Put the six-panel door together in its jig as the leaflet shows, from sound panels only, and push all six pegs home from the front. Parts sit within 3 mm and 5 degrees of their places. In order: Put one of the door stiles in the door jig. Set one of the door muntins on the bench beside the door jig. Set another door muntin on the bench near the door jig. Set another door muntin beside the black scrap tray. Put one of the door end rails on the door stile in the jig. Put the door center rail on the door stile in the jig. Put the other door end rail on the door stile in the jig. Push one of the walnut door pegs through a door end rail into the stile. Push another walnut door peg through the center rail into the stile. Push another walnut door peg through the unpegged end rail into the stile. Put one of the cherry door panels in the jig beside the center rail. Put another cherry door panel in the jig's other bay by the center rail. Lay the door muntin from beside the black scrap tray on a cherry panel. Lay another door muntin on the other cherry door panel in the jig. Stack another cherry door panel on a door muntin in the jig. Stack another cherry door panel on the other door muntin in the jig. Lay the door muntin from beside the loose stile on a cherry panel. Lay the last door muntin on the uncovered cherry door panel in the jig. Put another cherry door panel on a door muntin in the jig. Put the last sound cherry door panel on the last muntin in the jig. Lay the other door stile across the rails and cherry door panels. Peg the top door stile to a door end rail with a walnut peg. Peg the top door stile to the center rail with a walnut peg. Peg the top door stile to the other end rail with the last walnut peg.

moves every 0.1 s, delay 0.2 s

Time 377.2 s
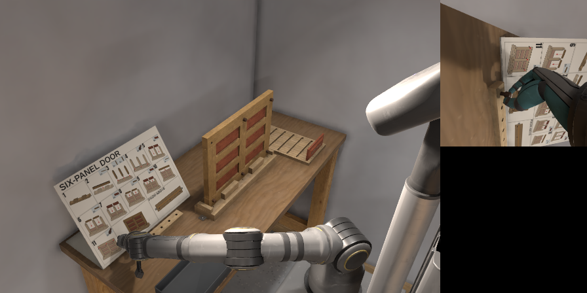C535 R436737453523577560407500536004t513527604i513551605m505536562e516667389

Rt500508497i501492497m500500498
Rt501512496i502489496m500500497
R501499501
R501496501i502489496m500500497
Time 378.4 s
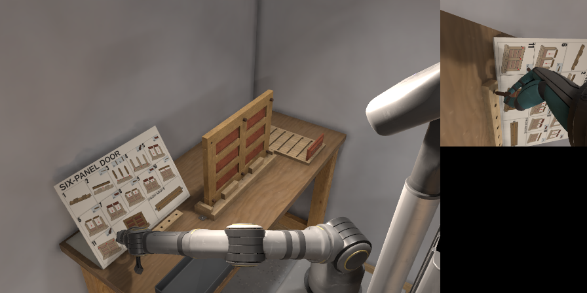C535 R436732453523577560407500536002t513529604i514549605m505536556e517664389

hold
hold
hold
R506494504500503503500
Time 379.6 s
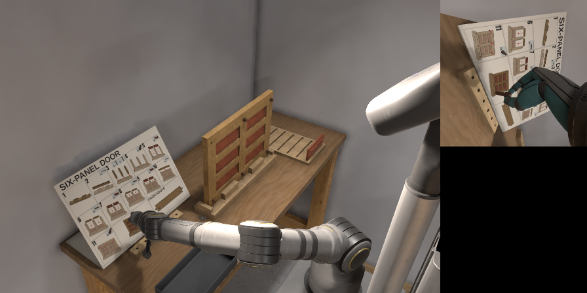C535 R447718458514582555416480551002t513529604i514549605m505538553e523654381

R533468513498515522500
R533469512498516522500
R533470511497516521500
R533471511497515521500
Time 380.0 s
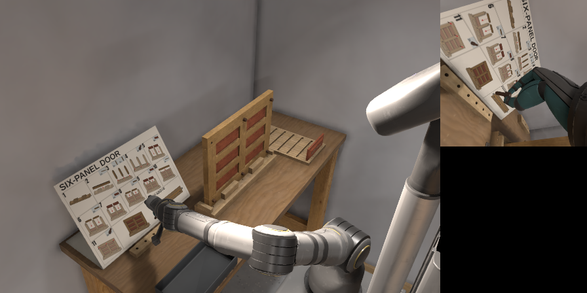C535 R456709462503586552430465562002t513529604i514549605m505538553e529650373

R533471511497515521500t502511496
R533472511498515522500
R533473510498515522500
R533474510498516522500
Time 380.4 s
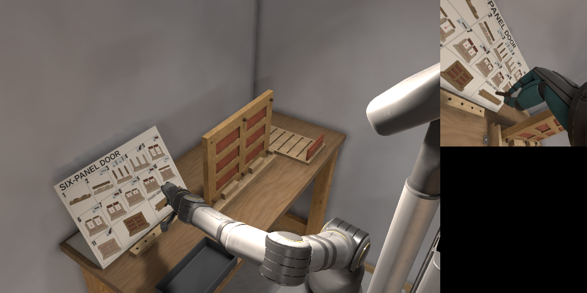C535 R467699465490586549453452574002t513529604i514549605m505538553e535649367

R534474510497516522500
R534475511497515522500
R535475512497515522500
R535476513498515521500
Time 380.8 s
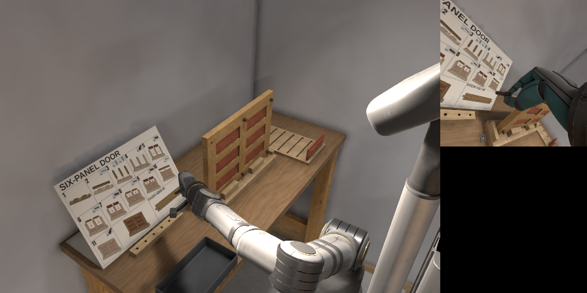C535 R477690468478584550479446581002t513529604i514549605m505538553e539650362

R536477514498515521500
R536479516498515521500
R536480519497515522500
R536481523497515522500
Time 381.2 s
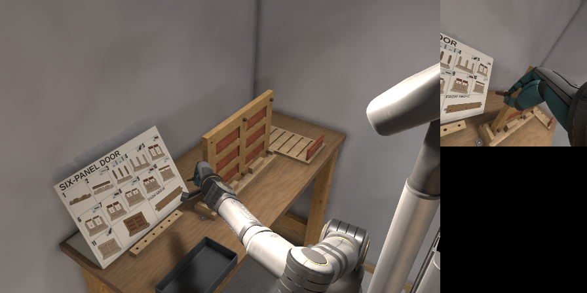C535 R486684471468579552501445584002t513529604i514549605m505538553e543651358

R534481528497516522500
R532482533498516522500
R529484537498515521500
R525486539498514519500
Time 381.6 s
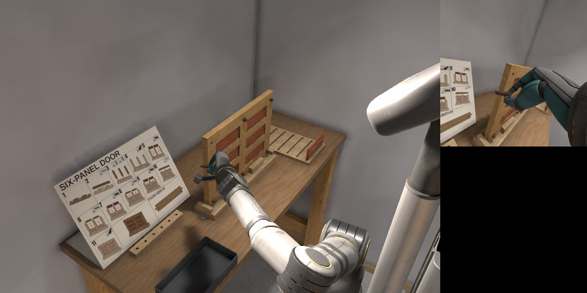C535 R498676478457571556530452583002t513529604i514549605m505538553e543651358

R519488538498512517500
R511491531499509513500
R503495524499506508500
R500497515
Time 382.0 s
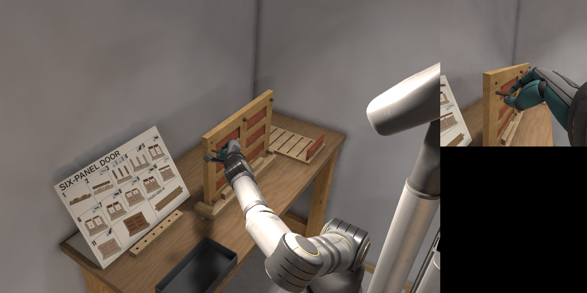C535 R505672489452563562551463578002t513529604i514549605m505538553e538648364

R499499508500501502500
hold
hold
hold
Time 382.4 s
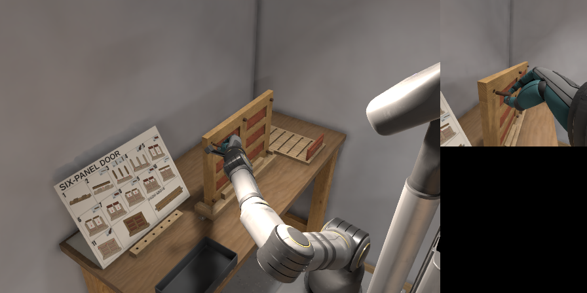C535 R505671494451560563556466576002t513529604i514549605m505538553e535648369

hold
hold
hold
R499500501
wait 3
R500500503500501500500
R499500504499503499500
R497500505
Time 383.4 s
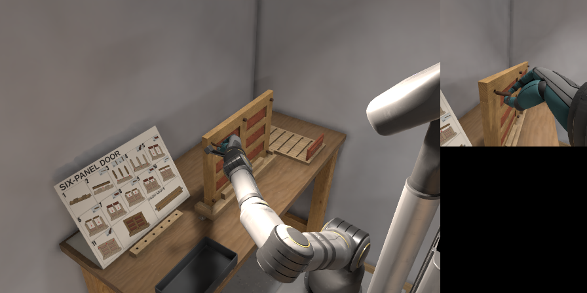C535 R505671494451560563556466576002t513529604i514549605m505538553e535648369

R496500505
R495500505500502500500
R496500504
R497500503
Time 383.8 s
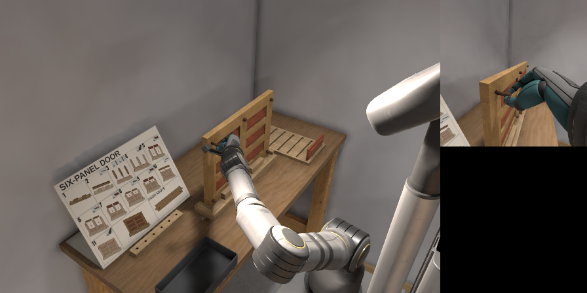C535 R504671495453561564557466575002t513529604i514549605m505538553e533649369

R498500502
hold
hold
hold
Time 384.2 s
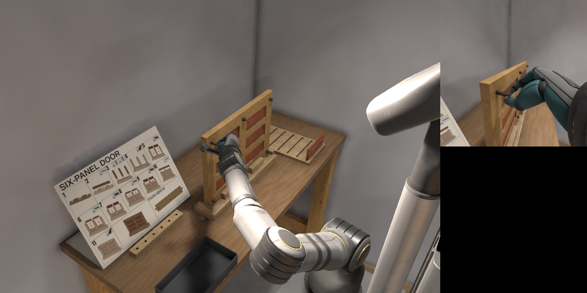C535 R503671496454561565558466574002t513529604i514549605m505538553e531651370

R503500499
R506500497499501500500
R509500495
R509500494
R506500497
R501500500
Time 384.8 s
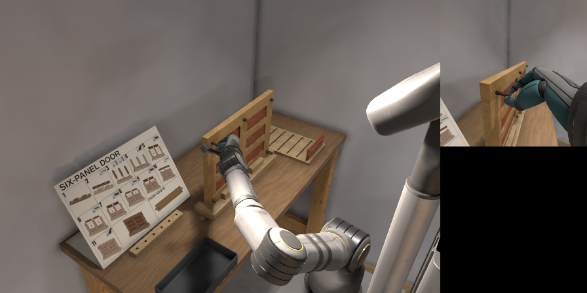C535 R504671495454561565558466574002t513529604i514549605m505538553e532651369

R499500502500500499500
hold
hold
hold
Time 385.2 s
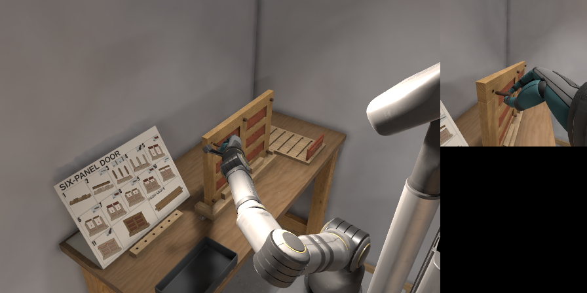C535 R505671494455561565559466573002t513529604i514549605m505538553e533650368

R498500502
R497500503500501501500
R496500504
R496500505
R495500505t502510497
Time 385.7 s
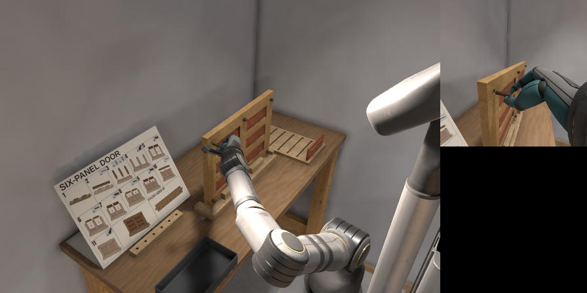C535 R505671494455561565559466573002t513529604i514549605m505538553e532651369

R495499504
hold
hold
R500500502
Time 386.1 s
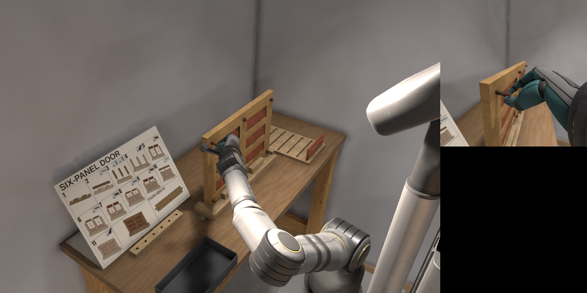C535 R504671495455561565559466573002t513529604i514549605m505538553e531652370

hold
hold
hold
R497500504
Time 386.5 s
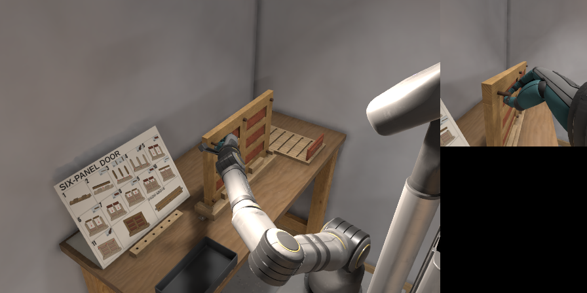C535 R503671496455561565559466573002t514528604i514549605m505538553e531652370

R493500506500500499500
R490500508499500499500
R489500509499500498500
R490499509
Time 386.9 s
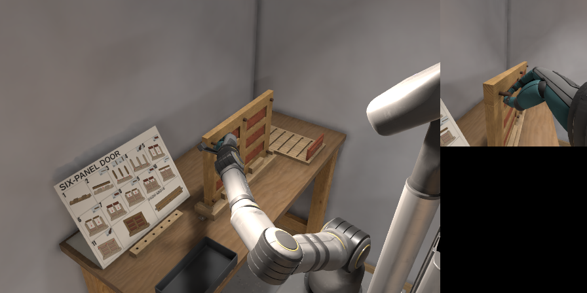C535 R502671497455561565559466573002t514528604i514549605m505538553e530652371

R489499509499500498500
R489499509498500498500
R490500509
hold
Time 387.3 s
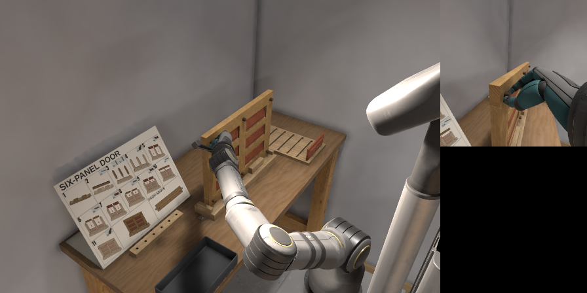C535 R499671499456563565559465573002t514528604i514549605m505538553e528652374

R496500504
hold
R499500502
hold
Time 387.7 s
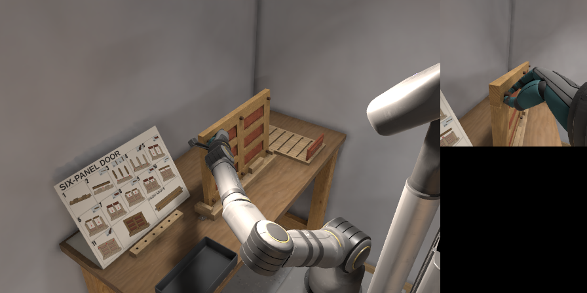C535 R497671500457564564558466574002t514528604i514549605m505538553e527652376

hold
Rt501505499i501494498
R500500501t501500500i500499500
R501500501t500499500i500501500
Rt500499500i500502500
R501501501t500498500i500502500
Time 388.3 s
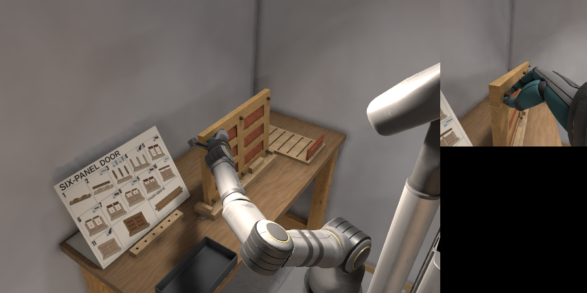C535 R497671501457564564558466574003t513528604i514549605m505538553e527652376

R501501500t501497500i500503500
R503501499t500490500i499509500m500500502
R505500497t500482500i499515500m500499506
R507500496t500478500i499517500m500500505
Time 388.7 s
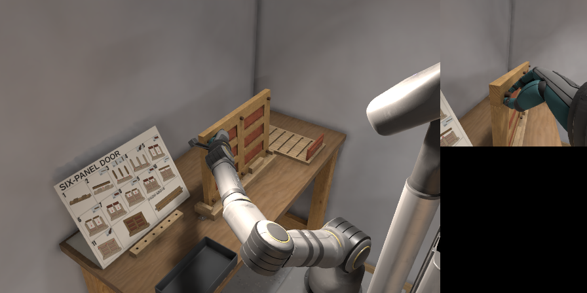C535 R497671500457564564558466574006t513526604i514552605m505538553e527652376

R508499495t500487500m500500505
R512499493t500496500i500506500m500500504
R515499491
R516498490m500500503
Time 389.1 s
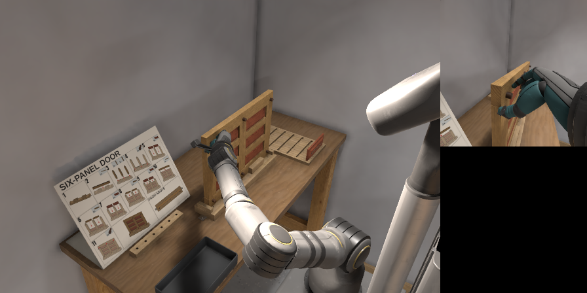C535 R499671499457564564558466574035t513506604i512569605m505537559e528652374

R516496490
R517490489m500500501
R519484487
R522478485
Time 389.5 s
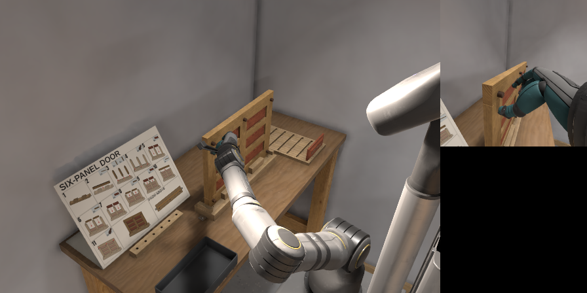C535 R503670495457564564558466574033t513508604i513570605m505537562e531650371

R524475485
R521477487
R516482490
R510489495
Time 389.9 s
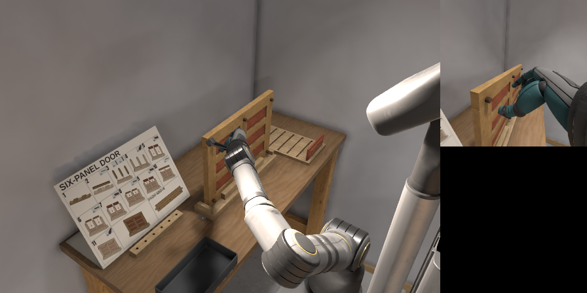C535 R509664491457564564558466574033t513508604i513570605m505537563e537648366

R505494498
hold
hold
hold
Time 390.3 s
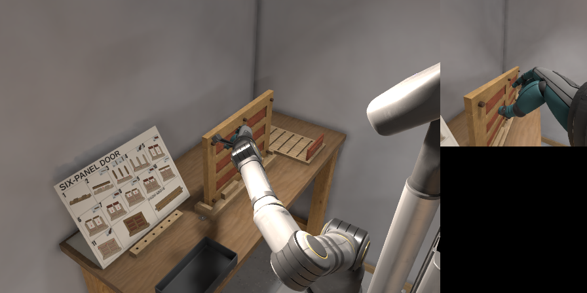C535 R513660488457564564558466574033t513508604i513570605m505537563e541646363

hold
hold
hold
hold
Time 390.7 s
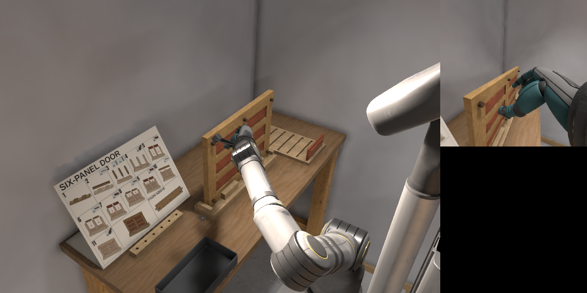C535 R513659488457564564558466574033t513508604i513570605m505537563e541646363

hold
hold
hold
hold
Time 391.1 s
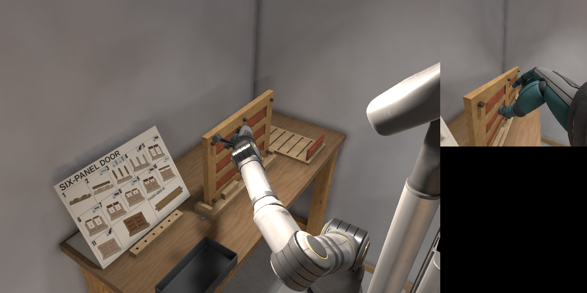C535 R513659488457564564558466574033t513508604i513570605m505537563e541646363

done
